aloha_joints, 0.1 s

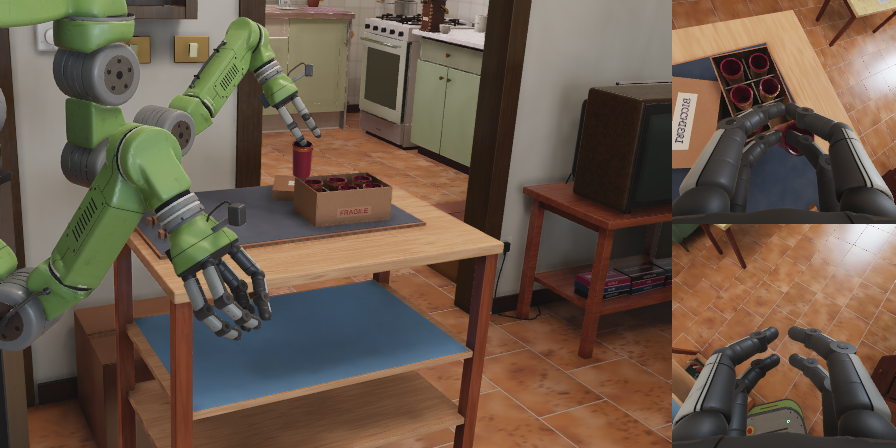R joints -3 -14 51 112 48 -143 155, 512 -208 143, 62 -10 -78, -20 -98 -2, 10, tips 18 -13 147, 18 13 146, -18 13 146, -18 -13 146. L joints 71 -1 90 41 97 -145 116, 371 595 201, 61 -2 -80, 24 -95 21, 0, tips 18 8 146, 18 -6 145, -18 -8 146, -18 8 146. Torso joints 607. Base. Camera 824 -1128 618, -20 92 -33, 97 23 6
[1.241, -0.017, 1.565, 0.707, 1.687, -2.536, 2.016, 0.00, 0.018, 0.008, 0.146, 0.018, -0.006, 0.145, -0.018, -0.008, 0.146, -0.018, 0.008, 0.146, -0.053, -0.252, 0.888, 1.962, 0.832, -2.492, 2.709, 0.08, 0.018, -0.013, 0.147, 0.018, 0.013, 0.146, -0.018, 0.013, 0.146, -0.018, -0.013, 0.146, 0.607, 0.000, 0.000, 0.000]

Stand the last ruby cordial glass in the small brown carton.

[1.182, 0.242, 1.403, 0.525, 1.751, -2.570, 1.869, 0.00, 0.018, 0.006, 0.145, 0.018, -0.003, 0.144, -0.018, -0.004, 0.145, -0.018, 0.004, 0.145, -0.053, -0.253, 0.888, 1.963, 0.832, -2.492, 2.710, 0.08, 0.018, -0.013, 0.146, 0.018, 0.013, 0.147, -0.018, 0.013, 0.147, -0.018, -0.013, 0.147, 0.607, 0.000, 0.000, 0.000]
